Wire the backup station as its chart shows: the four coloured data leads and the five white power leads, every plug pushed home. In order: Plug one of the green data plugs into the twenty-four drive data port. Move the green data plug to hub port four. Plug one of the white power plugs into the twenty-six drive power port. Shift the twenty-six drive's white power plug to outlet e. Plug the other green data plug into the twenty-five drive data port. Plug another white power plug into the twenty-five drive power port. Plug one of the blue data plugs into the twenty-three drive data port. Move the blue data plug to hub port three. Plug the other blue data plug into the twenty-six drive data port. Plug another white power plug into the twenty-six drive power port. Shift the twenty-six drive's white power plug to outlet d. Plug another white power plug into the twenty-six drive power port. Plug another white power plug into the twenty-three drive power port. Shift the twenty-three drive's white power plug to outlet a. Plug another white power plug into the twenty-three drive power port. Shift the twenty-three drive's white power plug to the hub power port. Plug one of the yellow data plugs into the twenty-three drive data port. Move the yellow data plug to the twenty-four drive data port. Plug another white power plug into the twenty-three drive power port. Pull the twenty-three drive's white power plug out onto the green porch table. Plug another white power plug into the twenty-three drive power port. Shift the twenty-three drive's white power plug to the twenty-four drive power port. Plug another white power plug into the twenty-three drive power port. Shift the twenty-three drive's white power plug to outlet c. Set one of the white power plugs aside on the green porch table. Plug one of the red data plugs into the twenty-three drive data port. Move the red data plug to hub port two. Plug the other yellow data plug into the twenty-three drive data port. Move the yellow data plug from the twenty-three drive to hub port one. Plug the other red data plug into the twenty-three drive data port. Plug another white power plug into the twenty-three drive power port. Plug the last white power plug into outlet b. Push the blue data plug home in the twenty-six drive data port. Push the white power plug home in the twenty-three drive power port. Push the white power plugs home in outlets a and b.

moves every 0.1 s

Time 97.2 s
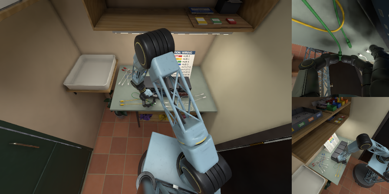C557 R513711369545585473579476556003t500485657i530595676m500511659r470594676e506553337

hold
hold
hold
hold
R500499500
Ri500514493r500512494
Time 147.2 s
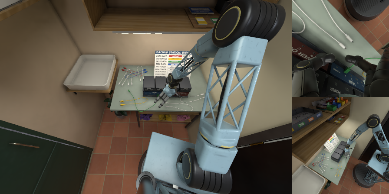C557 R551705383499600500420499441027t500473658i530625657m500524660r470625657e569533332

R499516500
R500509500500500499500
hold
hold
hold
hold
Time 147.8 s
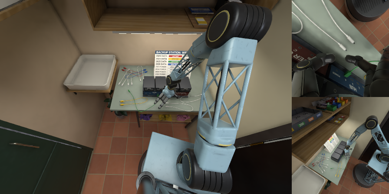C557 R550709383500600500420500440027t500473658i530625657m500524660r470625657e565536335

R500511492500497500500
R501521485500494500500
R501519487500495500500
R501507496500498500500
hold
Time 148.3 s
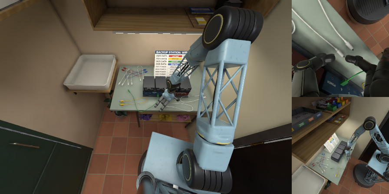C557 R550715379500600500423500436027t500473658i530625657m500524660r470625657e564539338

hold
hold
R500502499
R500504499
R500506500
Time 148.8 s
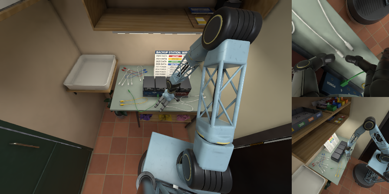C557 R550715379500600500423500436027t500473658i530625657m500524660r470625657e564539339

R500506500
R500505500
R500505500
R500505500
R500505500
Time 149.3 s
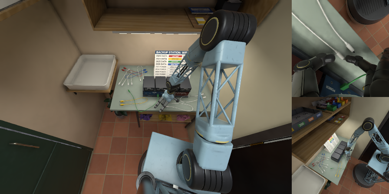C557 R550719379500600500423500436027t500473658i530625657m500524660r470625657e564541341

R500504500
R500504500
R500505500
R501505500
R501505500
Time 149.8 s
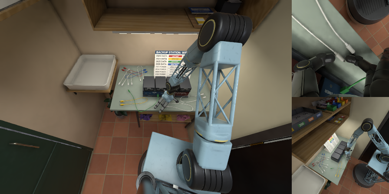C557 R550721379500600500423500436027t500473658i530625657m500524660r470625657e563543342

R501504500
R500504500
R500500500
hold
hold
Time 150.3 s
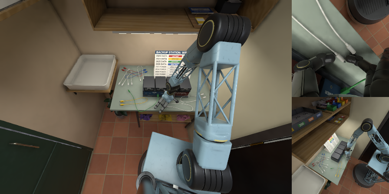C557 R550722379500600500423500436027t500474658i530625657m500524660r470625657e563544343

R500500499
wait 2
Rt500503500m500497500
R500500500500500499500t500505500m500495500
hold
Rt500504500m500495500
Rt500503500m500495500
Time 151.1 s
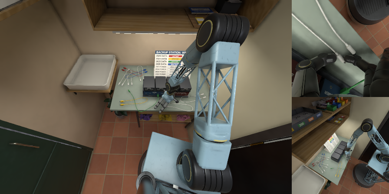C557 R551722379501600500423500436018t500478658i530625657m500519660r470625657e562544343

Rt500503500m500495500
Rt500503500m500495500
R500501500t500501499m500497499r500499501
Rt500508495i500496503m500486492r500494505
R500502500t500514491i500493506m500477484r500493506
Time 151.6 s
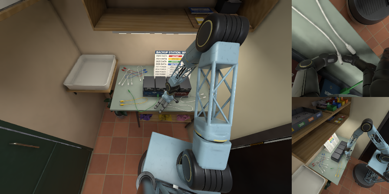C557 R551722379501600500423500436008t500481657i530624657m500513659r470624658e562544343

Rt500516489i500492507m500475482r500493506
Rt500517491i500492506m500476484r500492506
Rt500517491i500492506m500475484
Ri500492506r500492506
Ri500492505r500492506
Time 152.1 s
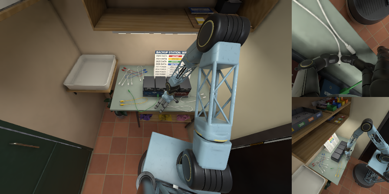C557 R550722379500600499423500436003t500484656i530612667m500510658r470619662e563544343

Ri500492505m500474482
hold
R501501500501500499500i500494504r500492506
hold
hold
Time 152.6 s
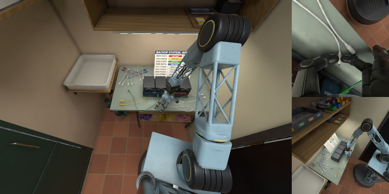C557 R550722379499600500424499435003t500484656i530603673m500510659r470618663e563544343

R501498500500500499500i500499500
R501495500i500501499r500492506
R501490500
R500485500501500499500i500498501r500492505
R500480500r500492505
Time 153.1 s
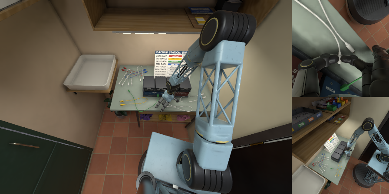C557 R551718379500600500424500435003t500484656i530602673m500510659r470610669e564541340

R500479500r500492505
R500485500i500498501r500492504
hold
hold
Ri500499500r500496502
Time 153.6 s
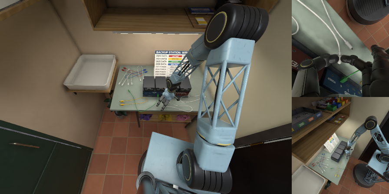C557 R550712379500600500424500435003t500484656i530599675m500510659r470599674e565537336

Ri500508495r500508495
Ri500518489r500518489
R500500500i500518489
Ri500517488r500517488
Ri500511491r500514489
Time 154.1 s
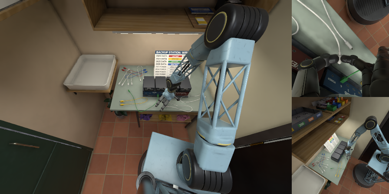C557 R550712379500600500424500435003t500484656i530617664m500510659r470616664e565537336

Ri500508493
Ri500506495
hold
hold
hold
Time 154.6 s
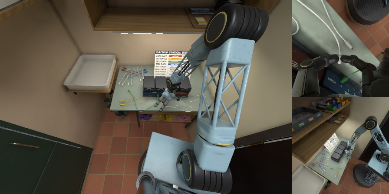C557 R550712379500600500424500435003t500484656i530626656m500510659r470627655e565537336

R504489500499502500500
R508477500498506501500
R513465501496511503500
R516459500493516504500
R520453501492520506500
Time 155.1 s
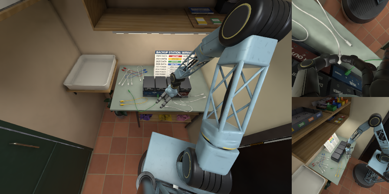C557 R555700378497600495415495447003t500484656i530626655m500510659r470626655e573530328

R525451500492522507500e529480468
R538458499493523510500e526484471
R550471498494523512500e523491479
R558491497496522514500e526501491
R561507497499520516500e530511503
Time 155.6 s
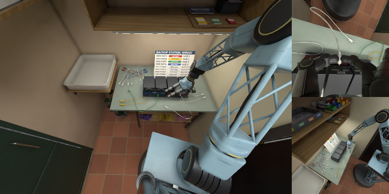C557 R575682378477597490404475485003t500484656i530626655m500510659r470626655e586523316

R556518499501517515500e540520508
R548520502502513514500e549524505
R537521507502511513500e550528505
R527522514503509511500
R515521519502506507500
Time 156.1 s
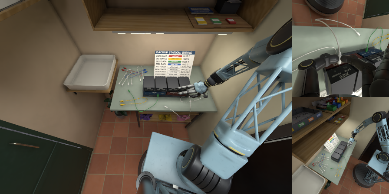C557 R596692381453588500412453505003t500484656i530626655m500510659r470626655e608536319

R506517519
R501510514501501501500
R499504507
hold
R499500499
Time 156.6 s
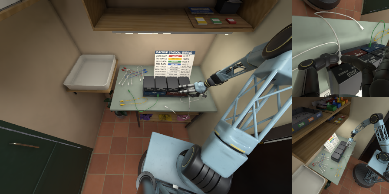C557 R598697387450586502414450507003t500484656i530626655m500510659r470626655e613542323

hold
hold
hold
R500500501499499500500
R499500509496496500500
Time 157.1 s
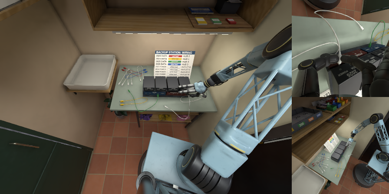C557 R598697387450587502414450507003t500484656i530626655m500510659r470626655e613542323

R498501515493493500500
R498501513494494499500
hold
R500499499499500500500
hold
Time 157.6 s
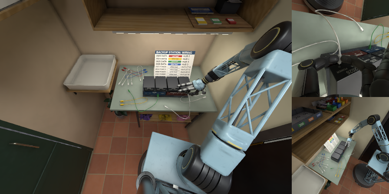C557 R597697391450587492413451505003t500484656i530626655m500510659r470626655e609546329

hold
hold
hold
hold
R500500501
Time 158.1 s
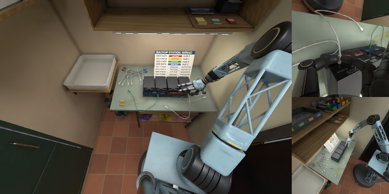C557 R597697390450586492413450505003t500484656i530626655m500510659r470626655e609546329

R500499502501500500500
R500499504
R500499505
R500500506500500501500
R500500506
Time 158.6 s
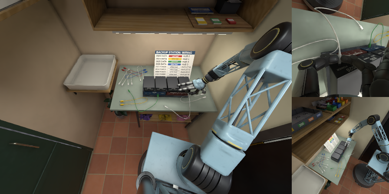C557 R597696392450586493414450505003t500484657i530626655m500510659r470626655e610546330

R500501507
R499501507
R499501507
R500501508
R500501509
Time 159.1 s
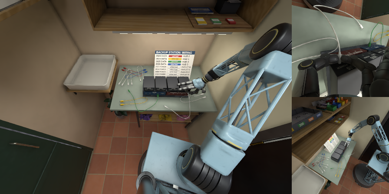C557 R597696394449586493414450505003t500484657i530626655m500510659r470626655e610547330

R500501510
R500501508
hold
hold
R500500506
R500500503
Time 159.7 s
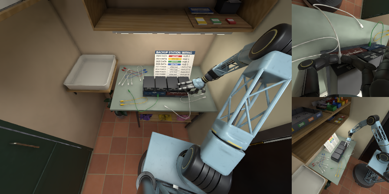C557 R597697395449586493414450505003t500484657i530626655m500510659r470626655e610548331

R500501501
hold
hold
Rt500511494m500482489
R500501501t500503499m500495498
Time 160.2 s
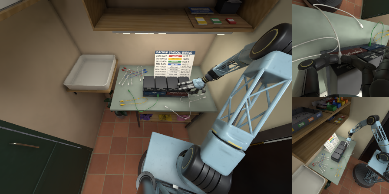C557 R597696394449586493414450505003t500484657i530626655m500510659r470626655e610547330

Rt500499500m500499500
Rm500501500
R500499500t500499500
R502496499t500499500m500501500
R505491498t500496499m500503499
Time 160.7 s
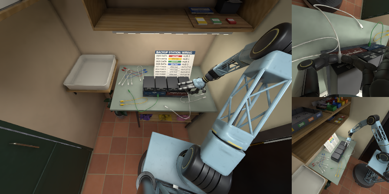C557 R598695394450586493414450505007t500482657i530626655m500512659r470626655e610547330

R508486497t500492500i500499501m500509500r500499501
R511480496t500494501e496488492
R513478495m500507501
R509485497t500499501i500499501r500499501
R504494499
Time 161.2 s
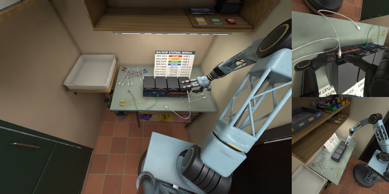C557 R603687392450586493414450504022t500476658i530625656m500521660r470625656e609542326

hold
hold
R500500499m500501501
Rt500492508m500508508
Rt500474518m500529518
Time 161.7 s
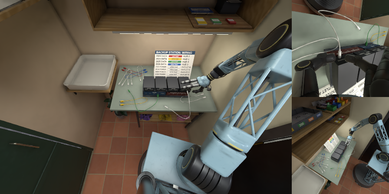C557 R603687392449586493414450504030t500473662i530625657m500526664r470625657e609542326

Rt500449520m500547519
Rt500443512m500554511
Rt500454502m500538502
Rm500525497
Rt500488497
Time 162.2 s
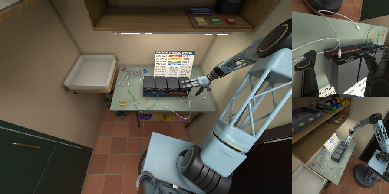C557 R603687392449586493414450505152t500410677i530625657m500587679r470625657e609542326

hold
Rt500502499m500500499
Rt500502499m500490503
Rt500522507m500480506
Rt500529508m500480505
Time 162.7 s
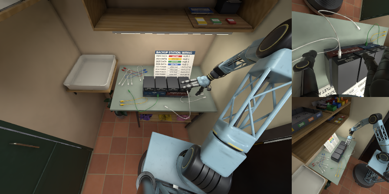C557 R603687392449586493414450505137t500418679i530625657m500577682r470625657e609542326

Rt500528507m500480504
Rt500519504m500480503
Rt500512501m500480502
Rt500510500m500480501
Rt500509499m500485499
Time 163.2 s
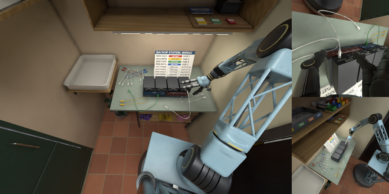C557 R603687392449586493414450505081t500444684i530625657m500548685r470625657e609542326

Rt500510499m500489499
Rt500511498m500491498
Rt500512497m500492498
Rt500512497m500493498
R500500500501500499500t500525493m500481494
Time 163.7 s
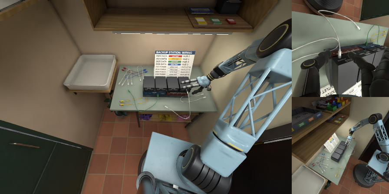C557 R603687392450586493414450504051t500460681i530625657m500534683r470625657e609542326

R498498498503502497500t500518494m500486495
R495495496506505494500t500512495m500491496
R489490491508509490500
R485486488509512486500
R480481485508514484500
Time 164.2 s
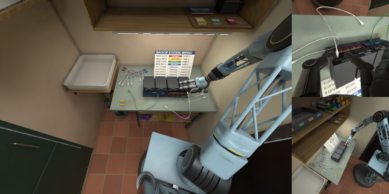C557 R598684389464593510408463512024t500475676i530625657m500522678r470625657e602531317

R478479483508515482500e453458465
R480483485507513483500e456466469
R484488488506510485500e462476477
R488492492505509486500e464483485
R492499496507507485500e465489494
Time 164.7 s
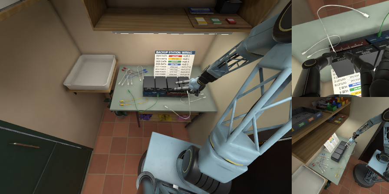C557 R591677383494597525405486529024t500475676i530625657m500523678r470625657e581515303

R498509501511504484500
R505518506513499485500
R510520509512495489500
R512519509512493493500e524514515
R512517508513491496500e535515512
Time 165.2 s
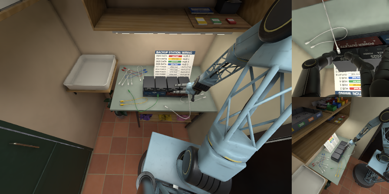C557 R595685387510588546403499523024t500475676i530625657m500523678r470625657e579517309

R509516507513489497500e539517511
R508514506514488498500e541518510
R507512504514488500500
R505511503513489501500
R503510503510491501500
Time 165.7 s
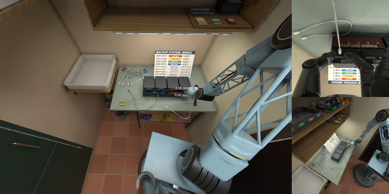C557 R597690390501576565400498504024t500475676i530625657m500523678r470625657e598526313

R501511503507494501500
R501511504
R501510503
hold
hold
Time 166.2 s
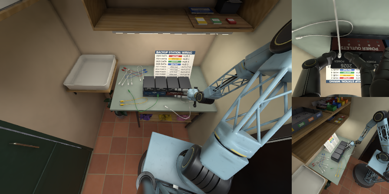C557 R598694391498573568400498500024t500475676i530625657m500523678r470625657e605532316

hold
hold
hold
R501501499t500502500m500497500
Rt500504500m500496500
Rm500496500
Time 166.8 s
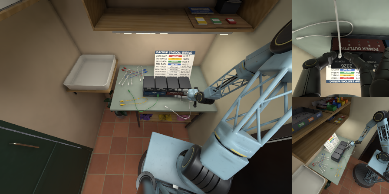C557 R598694391498573568400498500020t500477676i530625657m500520678r470625657e605532316

Rt500504500m500496500
Rt500504500m500496500
Rt500504500m500496500
Rt500504500m500495500
Rt500504500m500495500
